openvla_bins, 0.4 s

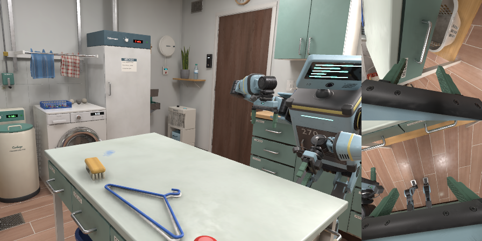R 427 16 1343, -3 98 20, -65 -17 74, 110. L 537 262 1155, -59 72 -36, 48 67 56, 70. Base. Camera 1300, 3 -98 -20

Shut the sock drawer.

128 128 128 128 128 128 255 156 86 121 150 133 104 254 128 128 128
